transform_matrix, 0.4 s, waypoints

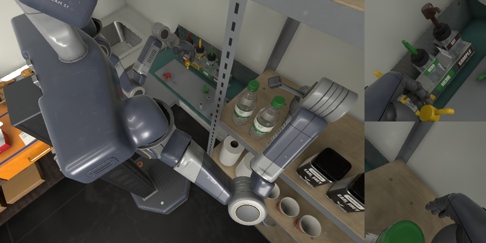R 494 -356 1230, 0 0 -100, 94 34 0, 96, tips 15 -12 123, 21 106 124, 4 106 125, -13 107 122, -28 104 102. L 478 212 1034, -1 0 -100, -98 18 0, 20, tips 15 -28 124, 24 -63 126, 6 -63 125, -10 -41 57, -22 -41 52. Base. Camera 59 -432 1744, 23 43 -87, 82 -57 -7
right matrix: -0.337 0.942 -0.004 0.494 0.942 0.337 -0.001 -0.356 0.001 -0.004 -1.000 1.230; gripper: 0.096; thumb: 0.015 -0.012 0.123; index: 0.021 0.106 0.124; middle: 0.004 0.106 0.125; ring: -0.013 0.107 0.122; little: -0.028 0.104 0.102
left matrix: -0.183 -0.983 -0.006 0.478 -0.983 0.183 -0.005 0.212 0.006 0.005 -1.000 1.034; gripper: 0.020; thumb: 0.015 -0.028 0.124; index: 0.024 -0.063 0.126; middle: 0.006 -0.063 0.125; ring: -0.010 -0.041 0.057; little: -0.022 -0.041 0.052
base: 0.000 0.000 0.000

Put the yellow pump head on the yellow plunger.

right matrix: -0.337 0.942 -0.004 0.493 0.942 0.337 -0.002 -0.356 -0.001 -0.005 -1.000 1.230
left matrix: -0.641 -0.767 -0.005 0.537 -0.767 0.641 -0.002 0.228 0.004 0.003 -1.000 1.093; gripper: 0.005; thumb: 0.018 -0.050 0.118; index: 0.022 -0.051 0.122; middle: 0.006 -0.055 0.121; ring: -0.011 -0.042 0.057; little: -0.021 -0.042 0.051
